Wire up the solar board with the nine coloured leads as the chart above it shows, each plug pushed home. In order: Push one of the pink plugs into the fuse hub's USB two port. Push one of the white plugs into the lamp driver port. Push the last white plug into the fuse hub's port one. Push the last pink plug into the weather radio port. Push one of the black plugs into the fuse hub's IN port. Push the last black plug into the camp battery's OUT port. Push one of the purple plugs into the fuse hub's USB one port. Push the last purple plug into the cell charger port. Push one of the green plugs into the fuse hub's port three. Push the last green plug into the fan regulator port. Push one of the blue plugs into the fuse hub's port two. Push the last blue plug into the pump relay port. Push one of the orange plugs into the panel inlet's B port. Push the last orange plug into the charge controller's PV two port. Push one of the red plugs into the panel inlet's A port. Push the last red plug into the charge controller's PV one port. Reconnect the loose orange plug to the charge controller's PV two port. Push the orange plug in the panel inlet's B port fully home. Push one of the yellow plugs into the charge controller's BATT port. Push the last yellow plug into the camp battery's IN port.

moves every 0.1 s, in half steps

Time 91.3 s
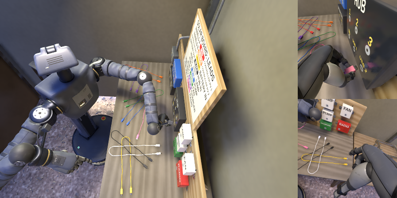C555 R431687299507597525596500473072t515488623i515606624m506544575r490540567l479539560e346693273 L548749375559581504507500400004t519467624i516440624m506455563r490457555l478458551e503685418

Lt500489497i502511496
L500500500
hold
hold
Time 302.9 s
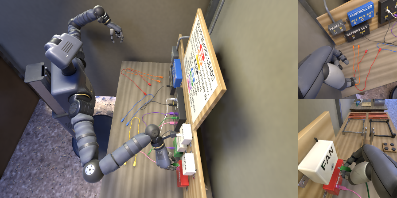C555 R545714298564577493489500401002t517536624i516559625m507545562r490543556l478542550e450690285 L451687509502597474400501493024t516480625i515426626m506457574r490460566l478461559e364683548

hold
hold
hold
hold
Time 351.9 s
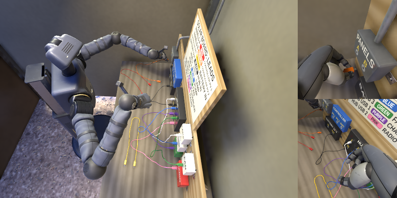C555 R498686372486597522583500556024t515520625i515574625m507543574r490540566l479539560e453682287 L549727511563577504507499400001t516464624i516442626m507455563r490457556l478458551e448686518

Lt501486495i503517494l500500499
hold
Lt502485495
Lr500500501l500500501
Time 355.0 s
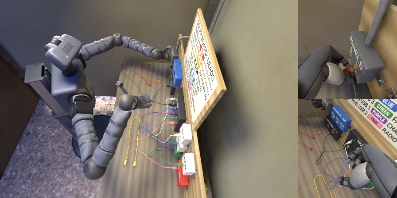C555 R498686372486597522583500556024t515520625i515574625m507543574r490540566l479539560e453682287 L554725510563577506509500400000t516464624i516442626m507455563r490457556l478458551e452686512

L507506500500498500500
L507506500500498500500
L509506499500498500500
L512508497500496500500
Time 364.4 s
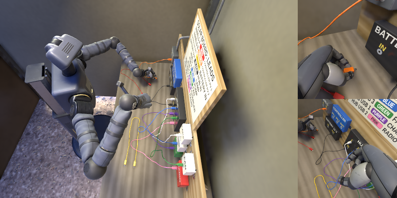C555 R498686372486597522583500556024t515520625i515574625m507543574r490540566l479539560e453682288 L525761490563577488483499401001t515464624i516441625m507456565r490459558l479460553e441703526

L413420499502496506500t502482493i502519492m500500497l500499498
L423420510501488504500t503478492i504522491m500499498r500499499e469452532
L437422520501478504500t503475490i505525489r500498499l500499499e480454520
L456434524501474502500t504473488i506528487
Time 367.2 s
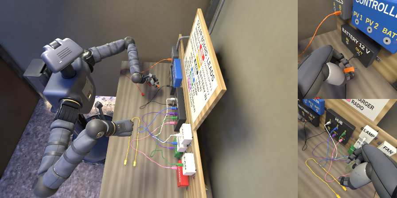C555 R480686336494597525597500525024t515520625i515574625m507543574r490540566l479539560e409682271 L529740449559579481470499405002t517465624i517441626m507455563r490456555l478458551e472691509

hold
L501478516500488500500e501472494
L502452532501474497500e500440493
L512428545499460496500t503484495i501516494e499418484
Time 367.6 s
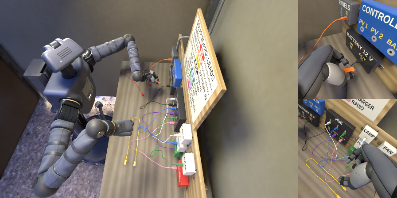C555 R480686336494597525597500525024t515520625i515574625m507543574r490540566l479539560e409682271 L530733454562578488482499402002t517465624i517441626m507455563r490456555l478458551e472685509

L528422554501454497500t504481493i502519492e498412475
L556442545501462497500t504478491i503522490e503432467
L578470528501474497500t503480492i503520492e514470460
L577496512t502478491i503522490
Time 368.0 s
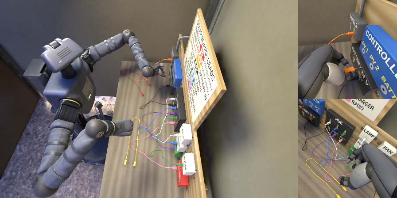C555 R479686336494597525597500525024t515520625i515574625m507543574r490540566l479539560e409682271 L540723463564576503505499400001t518464624i517442625m507455563r490456555l478458551e473671502

L559506502t502475490i504524489
L532506501500500500500t502473488i505527487
Lt502470486i506530485
Lt502473488i506527487
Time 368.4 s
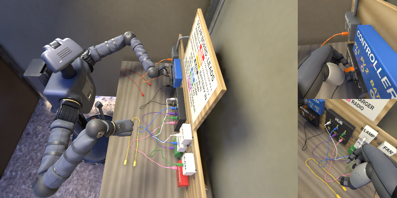C555 R480686336494597525597500525024t515520625i515574625m507543574r490540566l479539560e409682271 L548724463564577504507500400001t519464624i516442625m507455563r490456555l478458551e475673499

Lt500481493i503520492m500500499
Lt500487496i503514495
hold
L500500500
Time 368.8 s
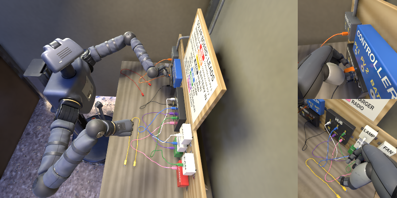C555 R480686336494597525597500525024t515520625i515574625m507543574r490540566l479539560e409682271 L548724463564577504507500400002t518465624i517441626m507455562r490456555l478458551e475673499

Lt500486495m500500501
hold
hold
hold
hold
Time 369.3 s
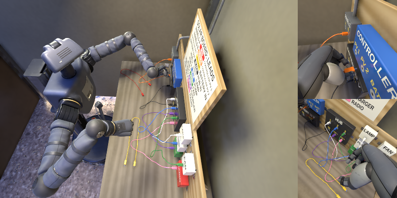C555 R480686336494597525597500525024t515520625i515574625m507543574r490540566l479539560e409682271 L548724463564577504507500400002t518465624i517441626m507455563r490456555l478458551e475673499

L509498496499500503500
L520496494499500506500t500485495i501516494
L520498494501500504500
L512500497
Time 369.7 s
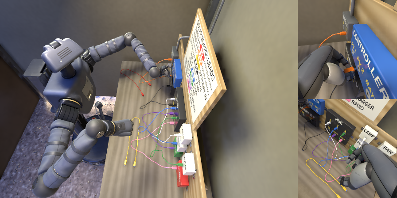C555 R480686336494597525597500525024t515520625i515574625m507543574r490540566l479539560e409682271 L551724462562578504507499400002t517465624i516441625m507455563r490456555l478458551e476673496

L507500500
L506498501
L506500501
L506500501500498500500
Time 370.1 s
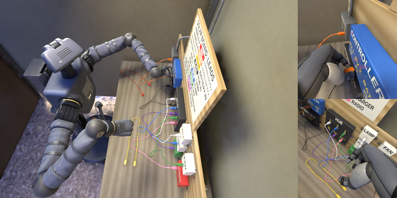C555 R479686336494597525597500525024t515520625i515574625m507543574r490540566l479539560e409682271 L553724462562578504507500400002t517465624i516441625m507455563r490456555l478458551e476673496

L506502501
Lt501483494i503518493
Lt502480492i504521491
Lt502477490i504524489
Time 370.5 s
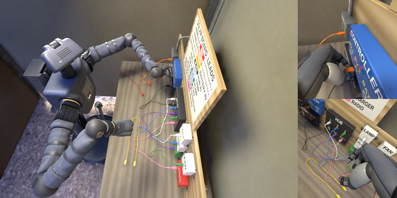C555 R479686336494597525597500525024t515520625i515574625m507543574r490540566l479539560e409682271 L553724462562578505508500400001t517465624i516441625m507455563r490456555l478458551e477673495

L503500501t503473488i505527487
Lt503472487i504530484
Lt504469485i504533482
hold
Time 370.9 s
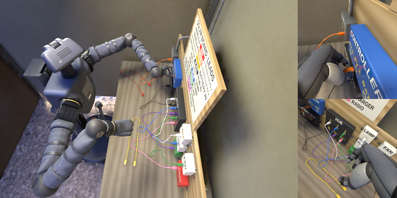C555 R479686336494597525597500525024t515520625i515574625m507543574r490540566l479539560e409682271 L553724462562578505508500400001t516464624i516442625m507455563r490456555l478458551e477673495

hold
hold
L503502501500504500500
L504502499500506500500
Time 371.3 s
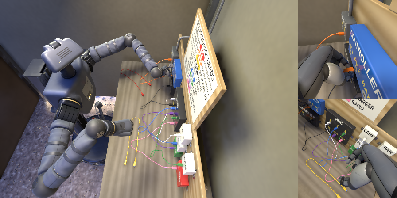C555 R479686336494597525597500525024t515520625i515574625m507543574r490540566l479539560e409682271 L553724462562578504507500400000t516464624i516441625m507455563r490456555l478458551e477673495

L504502499500506500500
L506502498
L508504497
L508504497500498500500
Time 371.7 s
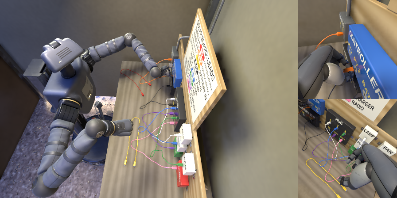C555 R479686336494597525597500525024t515520625i515574625m507543574r490540566l479539560e409682271 L553724462562578503505500400000t516464624i516441625m507455563r490456555l478458551e476673496

L508504495500496500500
L510506493500494500500
L513506494498492501500
L513506494498492501500
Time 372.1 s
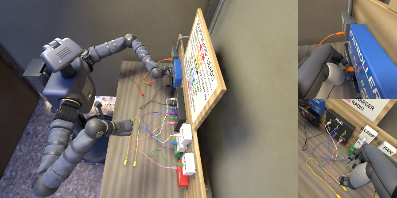C555 R479686336494597525597500525024t515520625i515574625m507543574r490540566l479539560e409682271 L554724462562578506510500400000t516463624i516441625m507455563r490456555l478458551e477674493

L516508492499490498500
L518508491499490498500
L521506491500494500500
L523506492500496500500
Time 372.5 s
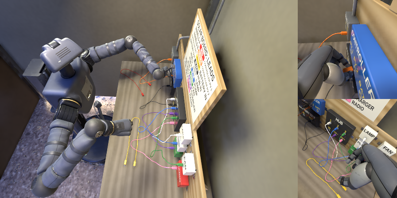C555 R479686337494597525597500525024t515520625i515574625m507543574r490540566l479539560e409682271 L554724462561578510517500401000t514462623i515440626m507455563r490456555l478458551e479675490

L523506492500496500500t505470485
L524506494
R508504497
L523506495
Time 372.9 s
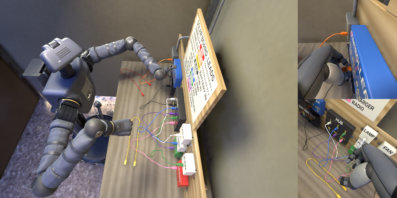C555 R479686336494597525597500525024t515520625i515574625m507543574r490540566l479539560e409682271 L555724461561579513520501402000t511459622i515438626m507455563r490456555l478458551e480675487

hold
hold
R506502498
hold
L510508493
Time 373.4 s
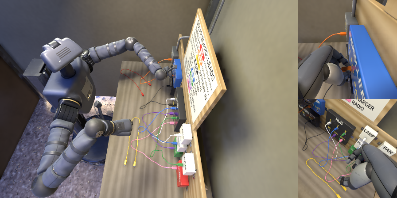C555 R479686337494597525597500525024t515520625i515574625m507543574r490540566l479539560e409682271 L556724462561578513519501402000t510459622i515437626m507455563r490456555l478458551e480675487

L508506495
R506502498 L505506497
L501506497
L499504498
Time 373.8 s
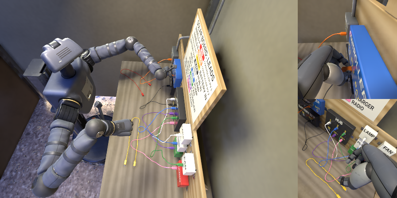C555 R479686336494597525597500525024t515520625i515574625m507543574r490540566l479539560e409682271 L556724462561578512519500402000t512459622i516438626m507455563r490456555l478458551e479675488

L499504498
hold
hold
L500500500500500500500
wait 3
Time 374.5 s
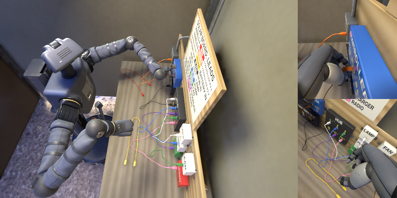C555 R480686336494597525597500525024t515520625i515574625m507543574r490540566l479539560e409682271 L556724462561578512519500402000t512460622i516438626m507455563r490456555l478458551e479675489

Lt504483493i504523491
Lt501497499i501504499
Lt500501500i498499500
Lt499502500i495497500
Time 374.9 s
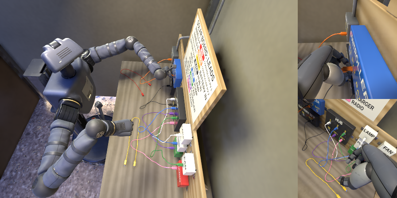C555 R480686336494597525597500525024t515520625i515574625m507543574r490540566l479539560e409682271 L556724462561578512519500402001t512462623i517436627m507455563r490456555l478458551e479675489

Lt500503500i498497500
Lt501507500i499495499m500501502r500501501l500501501
L500500500t502516501i499489499m500501505r500504503
Lt502515501i499492499m500502507r500502504l501502505
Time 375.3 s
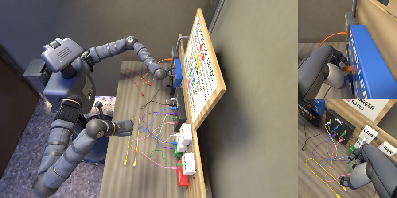C555 R480686336494597525597500525024t515520625i515574625m507543574r490540566l479539560e409682271 L556724462561578512519500402015t512472623i515428626m507456566r490459557l478459552e479675489

Lt503512502m500501507r500499506l501501504
Lt504509502m499500506r500500506l501501506
L503500498t505508501
Lt506507501r500502503l500501503
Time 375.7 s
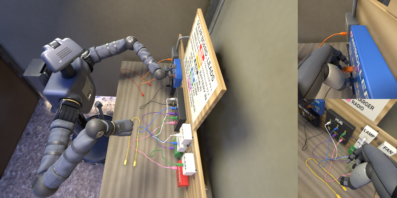C555 R479686336494597525597500525024t515520625i515574625m507543574r490540566l479539560e409682271 L555724462561578512519500402022t511478624i515425625m506457573r490459564l479461558e479675489

Lt507507501i500501500r500500502
Lt507507501m500500501r500500502l500500501
L499494498t508508501
L487478499t509508501
L467460497498498501500t508506501e487468516
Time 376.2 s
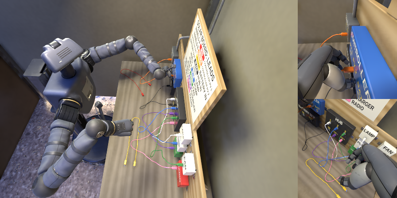C555 R480686336494597525597500525024t515520625i515574625m507543574r490540566l479539560e409682271 L554722462561578512518500402027t516484624i515426625m506457574r490460566l478461560e479673490

R499500498 L438446500498498504500e474438522
L412444507498502508500t498497500e458412530
R497498502 L395456525498504508500t495495500e443418549
L394482543498508508500t495495500e443460578
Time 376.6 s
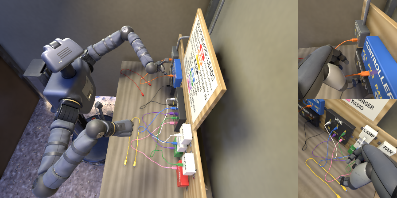C555 R479686336494597525597500525024t515520625i515574625m507543574r490540566l479539560e409682271 L537711463559580510517500401027t518484625i515426625m506457574r490460566l478461560e470658497

L404518565499516503500
L418540580500522500500
L426550581499522498500
R500500500 L435542569499520498500
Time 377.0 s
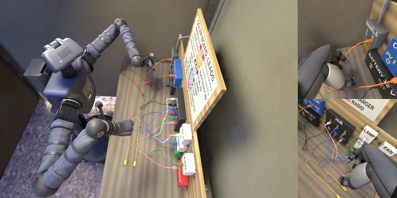C555 R480686337494597525597500525024t515520625i515574625m507543574r490540566l479539560e409682271 L519718478559581501503499400024t515481625i515426625m506457574r490460566l478461560e456661519

L449532550499514498500
R499500496 L469520530500510500500
L487510513
hold
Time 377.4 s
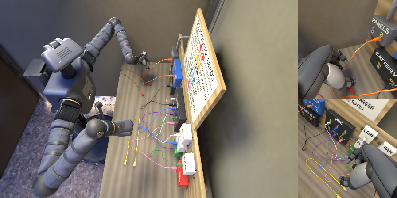C555 R479686336494597525597500525024t515520625i515574625m507543574r490540566l479539560e409682271 L511723485560580496494499400024t515481625i515426625m506457574r490460566l478461560e447666530

hold
R499500503
R499500503
B500500497
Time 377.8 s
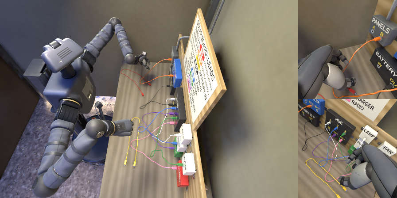C555 R479686336494597525597500525024t515520625i515574625m507543574r490540566l479539560e409682271 L511723485560580496495499400024t515481625i515426625m506457574r490460566l478461560e447666530

B500500486
L500500500 B500500470
R498500497 L501498497 B500500454
R497500495 B500500441
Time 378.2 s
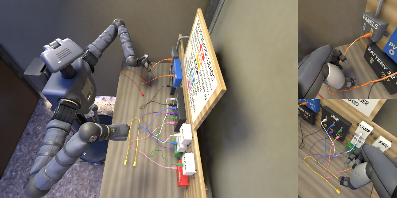C555 R474686329495597525599500517024t515520625i515574625m507543574r490540566l479539560e398682270 L517723475559580491487499401024t515481625i515426625m506457574r490460566l478461560e456666524

B500500433
R499500498 L501500497 B500500432
B500500436
B500500444
